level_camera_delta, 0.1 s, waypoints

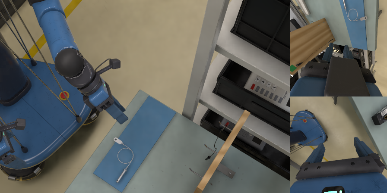R -381 1278 357, 21 98 -2, 48 -12 -87, 94. L -68 1216 446, 58 72 -38, -22 58 78, 36. Base. Camera 1410, 0 92 38, 100 0 0

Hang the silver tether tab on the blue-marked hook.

R500500500 L480549500528534487500 B501500500
